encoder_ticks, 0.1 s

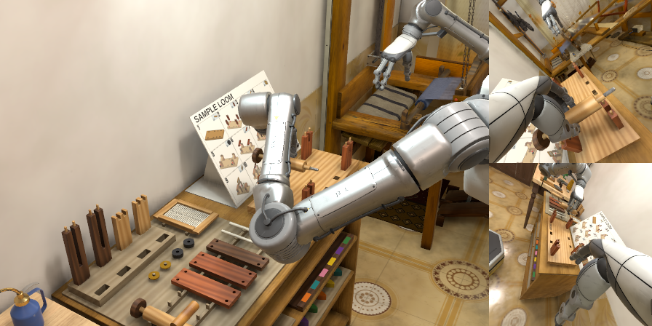R joints 48 51 -19 96 94 -93 -39, 648 -270 1003, 0 0 -100, 13 99 0, 104, tips 9 -10 133, 26 112 135, 6 113 135, -10 43 72. L joints 27 50 -14 119 80 -82 -20, 571 249 928, 1 -4 -100, -39 92 -5, 26, tips 15 -29 134, 26 -71 135, 7 -72 135, -11 -47 60. Torso joints 708. Base. Camera -424 1069 1678, 71 -49 -51, -58 -81 -2
2595,2624,1827,3141,3123,992,1605,104,9,-10,133,26,112,135,6,113,135,-10,43,72,2359,2617,1883,3400,2956,1118,1826,26,15,-29,134,26,-71,135,7,-72,135,-11,-47,60,708,0,0,2048

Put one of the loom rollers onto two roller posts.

2594,2624,1827,3141,3123,993,1605,104,9,-10,133,26,112,135,7,113,135,-10,43,71,2421,2559,1817,3380,2895,1125,1873,12,17,-47,129,25,-62,133,7,-63,132,-11,-47,60,708,0,0,2048
